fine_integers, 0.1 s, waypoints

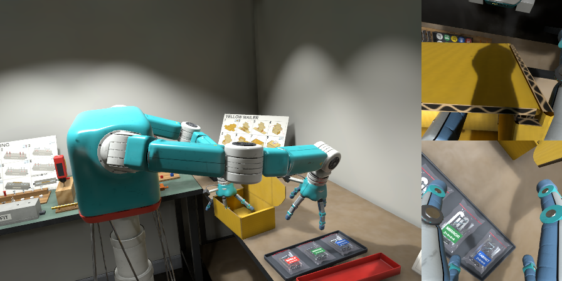R 562 -309 947, -7 34 -94, 99 16 -1, 126, tips 0 -72 123, 73 0 123, 0 73 123, -73 0 123. L 404 12 829, 2 -5 -100, -81 58 -4, 126, tips 0 90 113, -6 0 111, 0 -100 105, -94 0 110. Base. Camera 27 -1158 1461, 26 93 -26, 95 -29 -8
56201,-30923,94658,-18425,-21701,-3219,12610,0,-7247,12332,7293,0,12329,0,7298,12320,-7257,0,12304,40365,1200,82920,14328,-27842,813,12610,0,9009,11273,-594,0,11052,0,-9985,10499,-9414,0,10970,0,0,0

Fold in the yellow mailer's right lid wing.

51436,-28915,94111,-18444,-21860,-3183,12610,0,-7238,12336,7228,0,12272,0,7288,12327,-7258,0,12283,40147,1660,81260,14323,-27777,838,12610,0,8975,11283,-948,0,10807,0,-10018,10468,-9407,0,10978,4,6,-12
